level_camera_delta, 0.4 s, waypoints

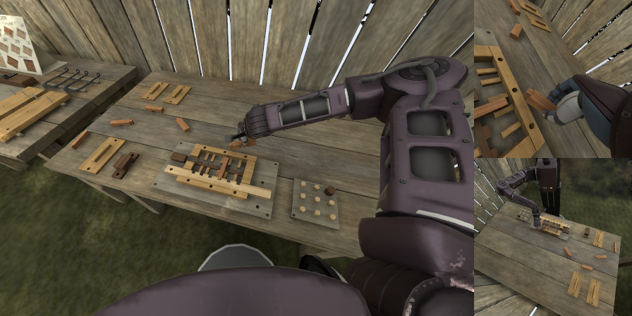R 23 437 381, 0 100 0, -21 0 98, 15, tips 12 25 104, 20 52 106, 5 53 105, -9 35 47, -18 35 43. Base. Camera 536, 0 82 58, 100 0 0

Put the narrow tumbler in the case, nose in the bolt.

R498500474500463500486t500510497i499494498m499495498r500501499l500500500 B500500500
